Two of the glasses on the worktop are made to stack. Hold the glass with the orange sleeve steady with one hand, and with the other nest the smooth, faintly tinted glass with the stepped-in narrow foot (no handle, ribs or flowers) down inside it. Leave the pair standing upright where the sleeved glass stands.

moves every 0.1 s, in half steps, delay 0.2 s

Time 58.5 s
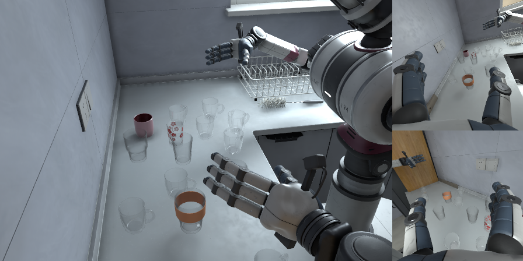C532 R523601531446507416416505555126t500425645i523574647m500574647r477574647e626630594 L520591359455507589584535540126t500576645i523426647m500426647r477426647e626589312

hold
R493504497502502498500 L499508506
R481512495503504495500 L498520516
R462522488507508491500 L499540533
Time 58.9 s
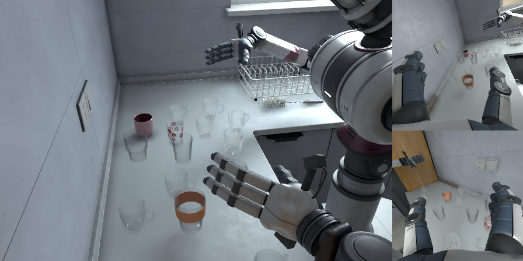C532 R523602531445508417417505555126t500425645i523574647m500574647r477574647e626629594 L520591359455507589584535540126t500576645i523426647m500426647r477426647e626589312

R438532481512512486500 L497562549
R426540477517516481500 L499576561
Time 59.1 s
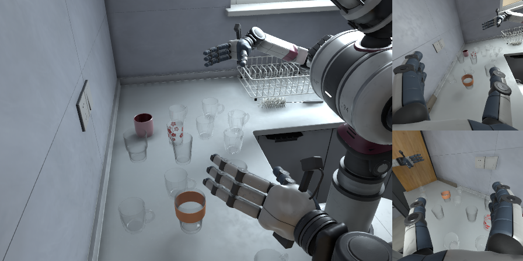C532 R519604529443511418418506557126t500425645i523574647m500574647r477574647e624626596 L520595363455507589584535540126t500576645i523426647m500426647r477426647e626590312

R421542476519518477500 L502584566500498500500
R425540475519520477500 L504582566501490496500
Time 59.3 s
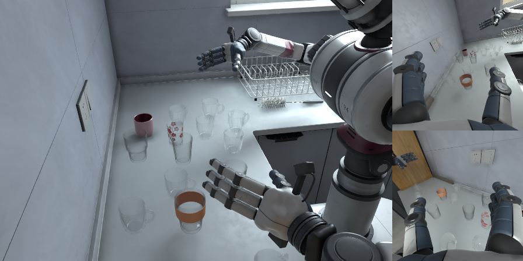C532 R511608527440520422422508562126t500425645i523574647m500574647r477574647e617618600 L520603369455507589585535540126t500576645i523426647m500426647r477426647e625590312

R425536475521520477500 L506578566505478491500
R427534475521520477500 L506570562509468491500
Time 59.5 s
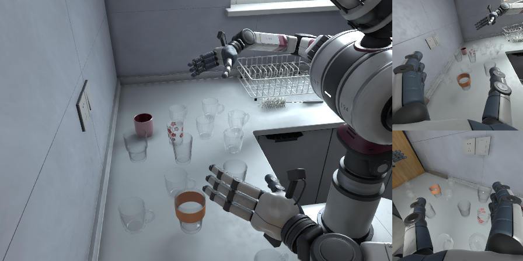C532 R503613524437531428427510568126t500425645i523574647m500574647r477574647e609608603 L520612377452507588584534543126t500576645i523426647m500426647r477426647e624591312

R429534475519520479500 L505564556510464488500
R438530479517518481500 L505554546508468489500
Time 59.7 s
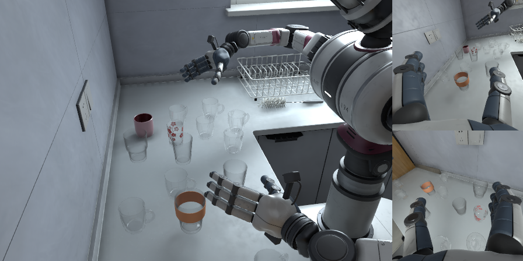C532 R495617522436541435433511573126t500425645i523574647m500574647r477574647e598600603 L520620383443506582579530553126t500576645i523426647m500426647r477426647e626593312

R449524486514516484500 L503542534505474491500
R458520488512514486500 L502534528503478493500
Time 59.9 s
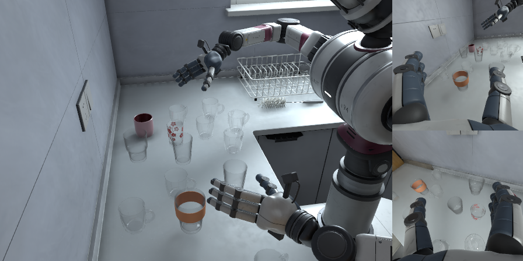C532 R488621519435550442438511578126t500425645i523574647m500574647r477574647e589594602 L521626388433505574573524564126t500576645i523426647m500426647r477426647e626595312

R462520488512512488500 L502532528505480493500
R459520486512510488500 L503532530505480493500
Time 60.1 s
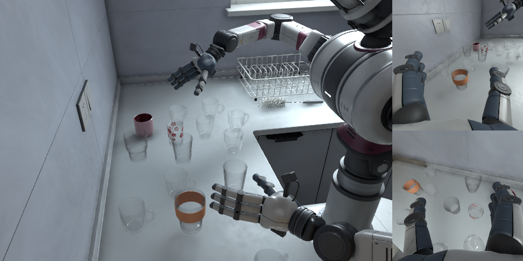C532 R484623518436556448443510581126t500425645i523574647m500574647r477574647e582591600 L521630391428506569568521570126t500576645i523426647m500426647r477426647e625595312

R457520486512512486500 L500532528505480493500
R457522486512512486500 L498534527505478491500
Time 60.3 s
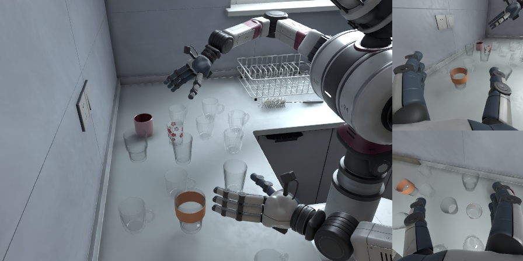C532 R479625517436561453446509584126t500425645i523574647m500574647r477574647e575587598 L521633395423507564564518575126t500576645i523426647m500426647r477426647e622595312

R447528484514514484500 L497540533505474491500
R434536478517516479500e410468441 L496552541506468489500e394512520
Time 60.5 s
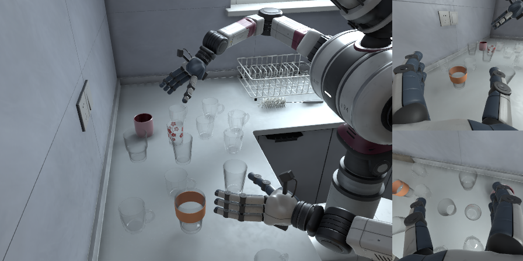C532 R475628515438566458450508586126t500425645i523574647m500574647r477574647e569584594 L521637398419508558558514580126t500576645i523426647m500426647r477426647e617595313

R423546473519518477500 L493562546506464487500
R421550472519518479500 L489564546508464487500
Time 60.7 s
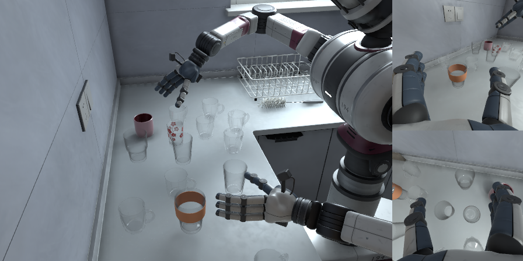C532 R468632513441573466456506590126t500425645i523574647m500574647r477574647e559580588 L520642402413509548549510586126t500576645i523426647m500426647r477426647e605596315

R428550477516516483500 L485560545506466489500
R438548481512512488500 L478556540506470489500
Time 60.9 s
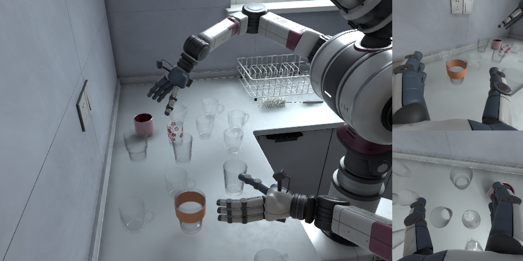C532 R459638510446580475463504593126t500425645i523574647m500574647r477574647e548577578 L519649407408513537538506592126t500576645i523426647m500426647r477426647e590600320

R457540486507508493500 L476540530505478493500
R474528492504504497500 L478524518503484495500
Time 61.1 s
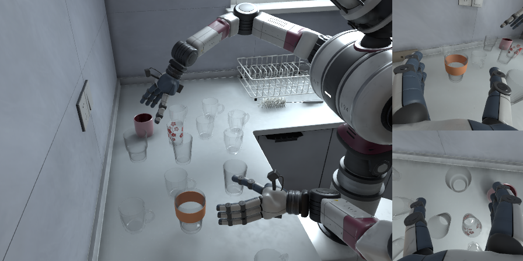C532 R452643508449584481467501594126t500425645i523574647m500574647r477574647e541577570 L517655411405516527527502596126t500576645i523426647m500426647r477426647e578606327

R490514498 L487512508
hold
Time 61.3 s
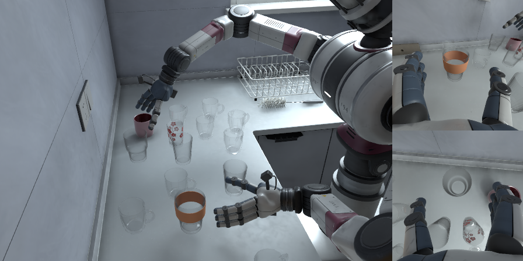C532 R449646507450585483469500595126t500425645i523574647m500574647r477574647e538578567 L514658413404517521521500598126t500576645i523426647m500426647r477426647e573609331

R500500500
hold
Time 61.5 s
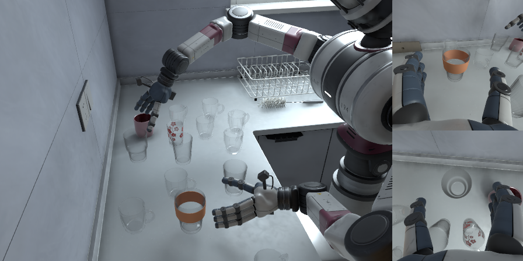C532 R449647507450585483469500595126t500425645i523574647m500574647r477574647e538578566 L514659413404518520520500598126t500576645i523426647m500426647r477426647e572610332

Rt500501500i500499500m500499500r500499500 Lt500498500i500502500m500502500r500502500
R496506499t500510500i500490500m500490500r500490500 L494504499t500490500i500510500m500510500r500510500
R491516495t500512500i500488500m500488500r500488500 L483510497t500488500i500512500m500512500r500512500
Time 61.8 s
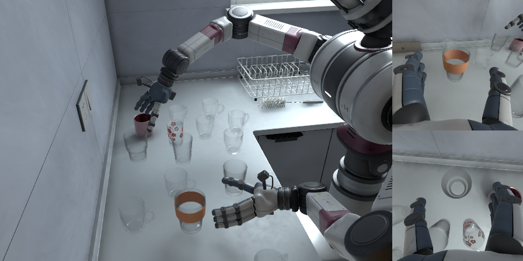C532 R449647507449585483469500595126t500425645i523573647m500573647r477573647e538578566 L514659413404518520520500598126t500575645i523426647m500426647r477426647e572610332

R485528492t500511499i500489499m500489499r500489499 L469520499t500489500i500511500m500511500r500511500
R479538493t500508499i500497499m500497499r500497499 L458526504t500492500i500504500m500504500r500504500
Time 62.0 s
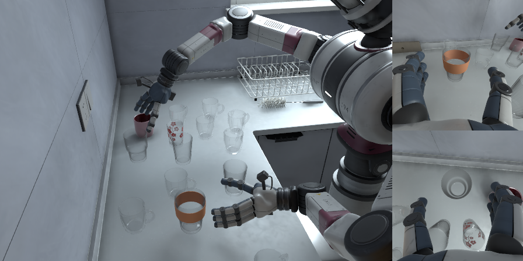C532 R448648507449585483469500595115t500432646i523565647m500565647r477565647e537579565 L512660413404517520521500598115t500568645i523435647m500435647r477435647e571610333

R476542492t500503500i500496500m500496500r500496500 L451530510500498500500i500504500m500504500r500504500e479516523
R476544492t500501502 L451532512t500500501i500502500m500502500r500502500e479518523
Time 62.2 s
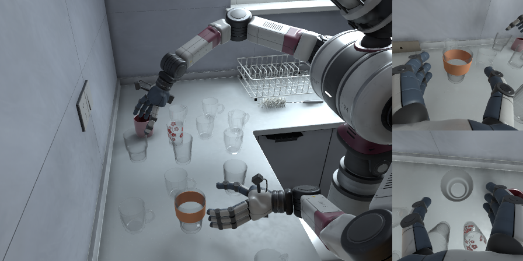C532 R446652506450585483469500595105t500438645i523561647m500561647r477561647e535581563 L508663413404517520521500598106t500563646i523439647m500439647r477439647e569610334

R476540492t500496500i500499500m500499500r500499500 L455530511t500505500i500500499m500500499r500500499
R479538493t500502500i500499500m500499500r500499500 L459528508t500499499i500501500m500501500r500501500
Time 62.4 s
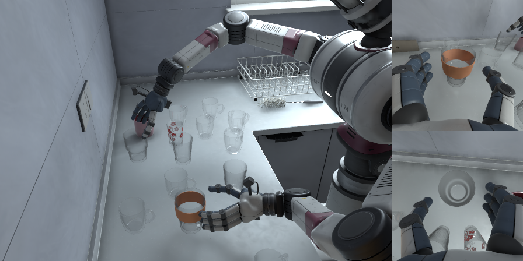C532 R443657505450585483469500595104t500438646i523559647m500559647r477559647e533583560 L502666414403517519520500598103t500561646i523441647m500441647r477441647e567612337

R483532493t500511501i500494501m500494501r500494501 L463522508t500489501i500506501m500506501r500506501
R487524494t500503499i500499500m500499500r500499500 L471516507t500499499i500501500m500501500r500501500
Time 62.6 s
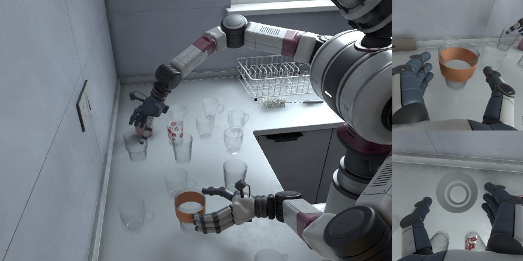C532 R441661504450585483469500595104t500437646i523559647m500559647r477559647e531586558 L498669415403517519520500598105t500564646i523441646m500441646r477441646e565614340

R489516496t500508500i500495500m500495500r500495500 L480512503t500497500i500502500m500502500r500502500
R492510499t500497498i500502499m500502499r500502499 L488508502t500502499i500498500m500498500r500498500
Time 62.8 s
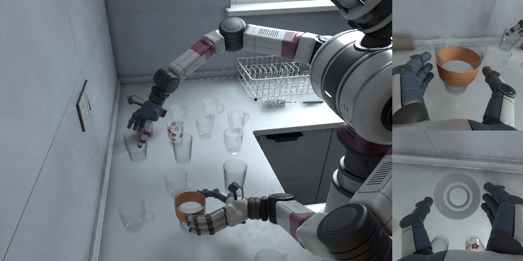C532 R439664503450585483469500595095t500443646i523556647m500556647r477556647e530587556 L494671416403517519520500598096t500558646i523444647m500444647r477444647e563614342

R496506501t500497499 L494504501i500499500m500499500r500499500
R500502500i500503500m500503500r500503500
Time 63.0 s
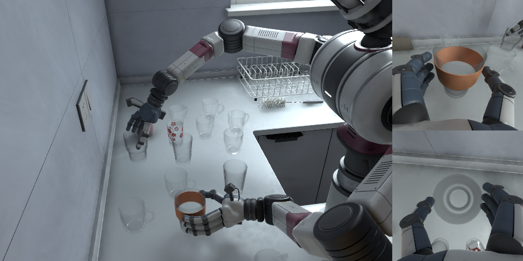C532 R439665503450585483469500595093t500444646i523555647m500555647r477555647e530588555 L493672416403517519520500598098t500559646i523443647m500443647r477443647e563615342

hold
hold
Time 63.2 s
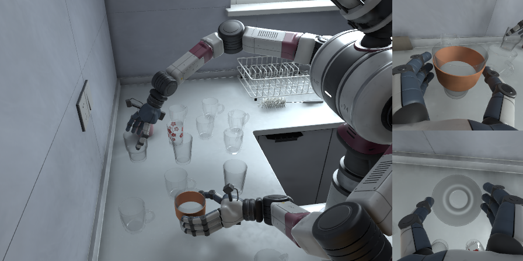C532 R438666503450585483469500595099t500441645i523558647m500558647r477558647e530588555 L492672416403517519520500598099t500559645i523442647m500442647r477442647e563615343

Rt500504500i500498500m500498500r500498500 Lt500498500
Rt500512500i500490500m500490500r500490500 Lt500490500i500509500m500509500r500509500
Rt500514500i500488500m500488500r500488500 Lt500488500i500511500m500511500r500511500
Rt500510500i500488500m500488500r500488500 Li500511500m500511500r500511500
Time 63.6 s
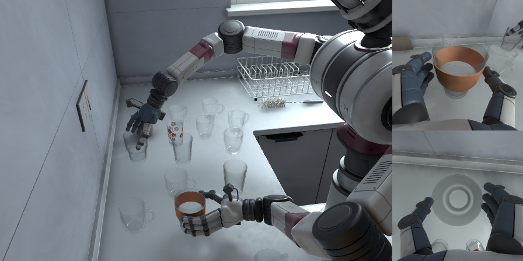C532 R438666503449585483469500595094t500444645i523555647m500555647r477555647e530588555 L492672416403517519520500598096t500557645i523444647m500444647r477444647e563615343

Rt500499500i500499500m500499500r500499500 Lt500498500i500511500m500511500r500511500
Rt500505501i500498500m500495500r500498500 Li500503500m500502500r500501500
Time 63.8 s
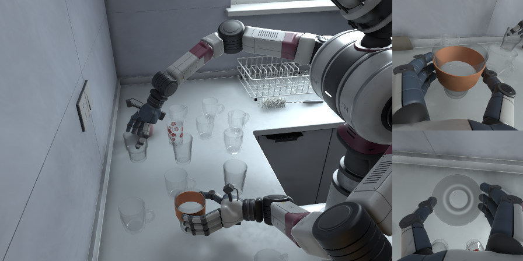C532 R439666503449585483469500595082t500450645i523547647m500550647r477547647e530588555 L492672416403517519520500598083t500552645i523450647m500451647r477452647e563615343

Rt500517500i500493500m500490500r500493500 Lt500487500i500507500m500506500r500504500
Rt500524498i500488500m500486500r500489500 Lt500474499i500510500m500509500r500507500
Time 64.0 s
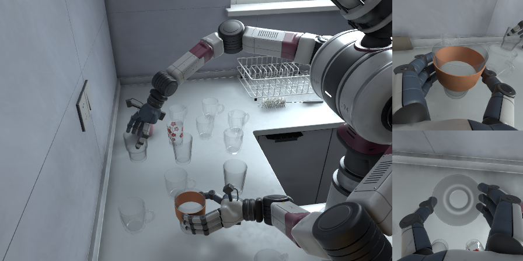C532 R438666503449585483469500595084t500448645i523547647m500550647r477547647e530588555 L492672416403517519520500598083t500553645i523452647m500453647r477456647e563615343

Rm500486500 Lt500474499i500511500m500510500r500509500
Rt500527496i500483499m500479499r500484499 Lt500471496i500518498m500517498r500513498
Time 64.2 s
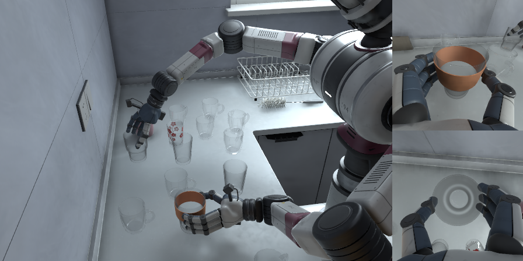C532 R438666503449585483469500595081t500451646i523546647m500549647r477545647e530588555 L492672416403517519520500598081t500551645i523452647m500452647r477457647e563615343

Li500520498m500519498
hold
Li500519499m500518499r500512499
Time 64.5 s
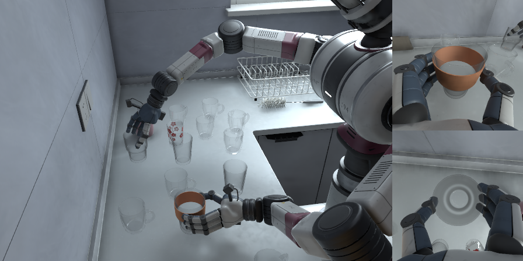C532 R438666503449585483469500595080t500451645i523545647m500548647r477544647e530588555 L492672416403517519520500598080t500550645i523452647m500453647r477458647e563615343

hold
R500496500
R502490498
R503476493
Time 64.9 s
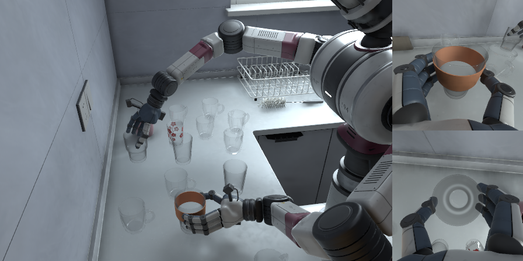C532 R438665503449585483469500595080t500451645i523545647m500548647r477544647e530588555 L492672416403517519520500598080t500550645i523452647m500453647r477458647e563615343

R506462489
R515450477500498500500
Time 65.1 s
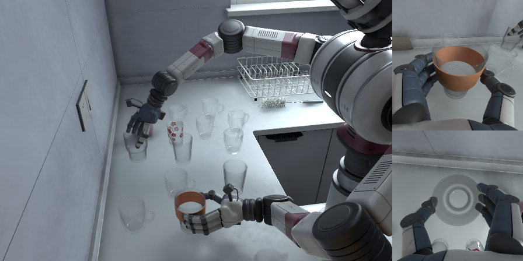C532 R439664503450585484469500595080t500451645i523545647m500548647r477544647e530587555 L492672416403517519520500598080t500550645i523452647m500453647r477458647e563615343

R521444466500494500500
R531440451500492500500
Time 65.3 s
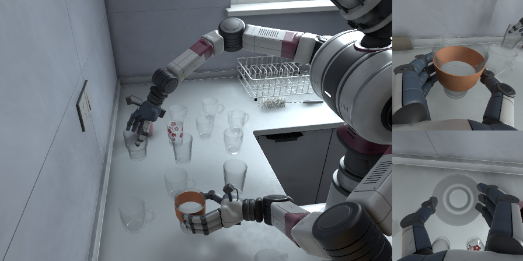C532 R440660501449585483469500595080t500451645i523545647m500548647r477544647e530584555 L492672416403517519520500598080t500550645i523452647m500453647r477458647e563615343

R539440437500492498500
R545442426500492498500
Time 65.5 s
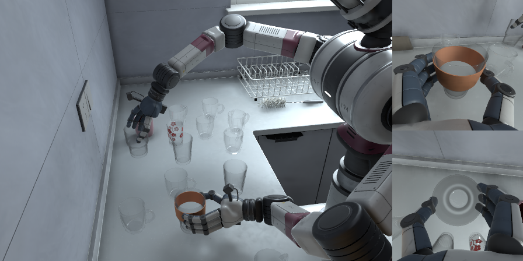C532 R442654497450585482466500594080t500451645i523545647m500548647r477544647e531580555 L492672416403517519520500598080t500550645i523452647m500453647r477458647e563615343

R548448420500490500500e497472482
R550452417500488500500
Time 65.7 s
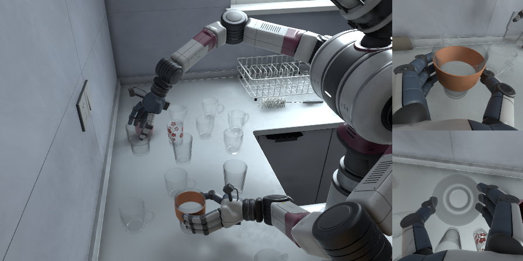C532 R447647490451585481463500593080t500451645i523545647m500548647r477544647e531576554 L492672416403517519520500598080t500550645i523452647m500453647r477458647e563615343

R550456417498488500500
R552458415498488500500
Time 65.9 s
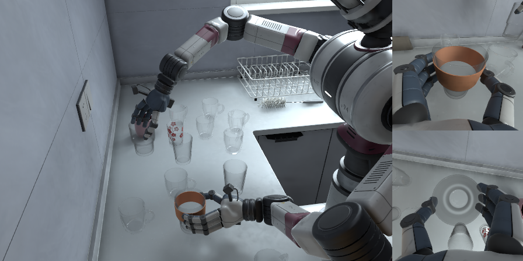C532 R452642481451585479460500592080t500451645i523545647m500548647r477544647e531574552 L492672416403517519520500598080t500550645i523452647m500453647r477458647e563615342

R554462415500488498500
R554466415500488498500
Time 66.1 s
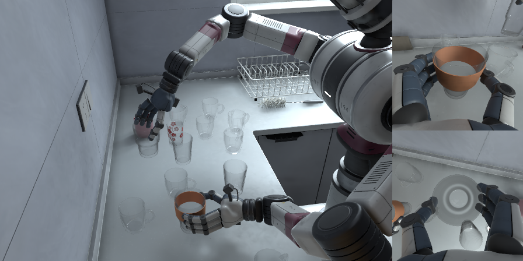C532 R458637472452584476456500590080t500451645i523545647m500548647r477544647e530570549 L492672416403517519520500598080t500550645i523452647m500453647r477458647e563615342

R553468413500488500500
R555470413500488500500
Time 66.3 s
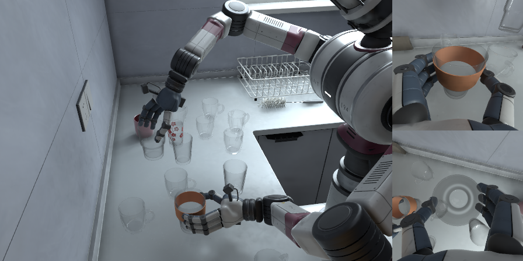C532 R464633463454585475452500588080t500451645i523545647m500548647r477544647e530567544 L492672416403517519520500598080t500550645i523452647m500453647r477458647e563615342

R555472413500488500500
R555478413500490500500
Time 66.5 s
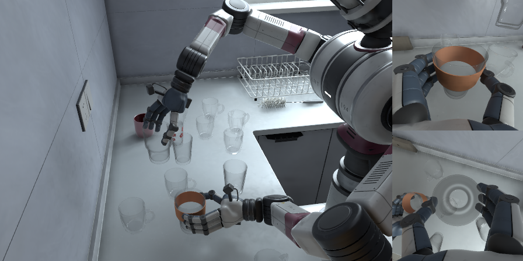C532 R470630453454585473448500586080t500451645i523545647m500548647r477544647e529564539 L492672416403517519520500598080t500550645i523452647m500453647r477458647e563615342

R555482411500490500500
R553486411498490500500
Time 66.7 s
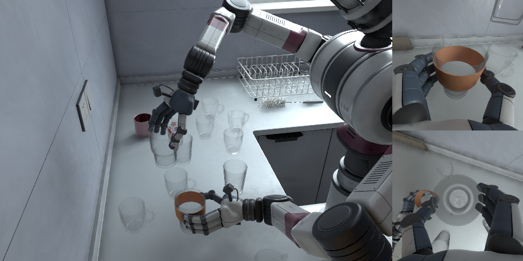C532 R476627444456585471445500583080t500451645i523545647m500548647r477544647e529562532 L492672416403517519520500598080t500550645i523452647m500453647r477458647e563615342

R553490413498490498500
R545502426500492498500
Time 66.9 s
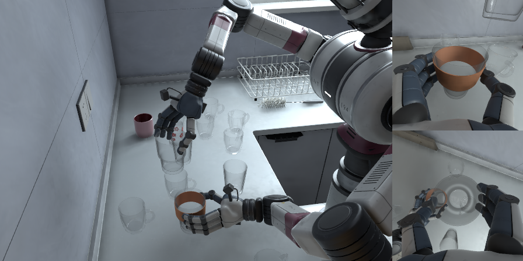C532 R482626434457585469442499581080t500451645i523545647m500548647r477544647e528560525 L492672416403517519520500598080t500550645i523452647m500453647r477458647e563615342

R536514442500494500500
R524520462e495512468
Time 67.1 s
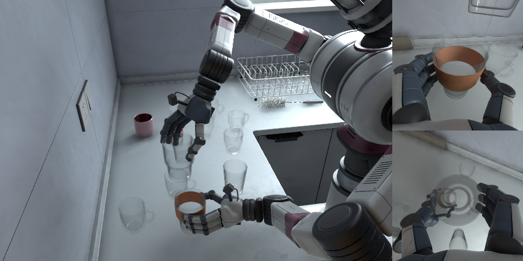C532 R487625425458585468439500579080t500451645i523545647m500548647r477544647e528560519 L492672416403517519520500598080t500550645i523452647m500453647r477458647e563615343

R515518479
R507510491
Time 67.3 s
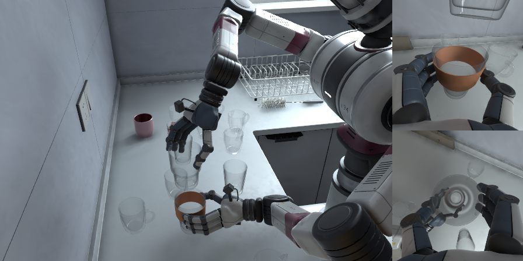C532 R491627419459585467438500578080t500451645i523545647m500548647r477544647e528561515 L492672416403517519520500598080t500550645i523452647m500453647r477458647e563615342

hold
hold
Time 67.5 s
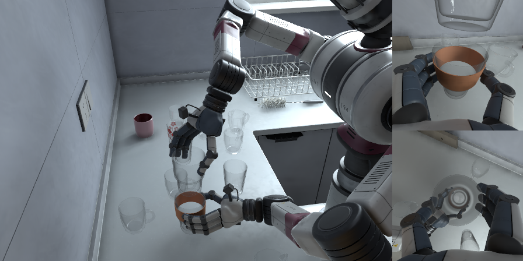C532 R492629418459585467438500578080t500451645i523545647m500548647r477544647e527562513 L492672416403517519520500598080t500550645i523452647m500453647r477458647e563615342

R500506502
R498514502
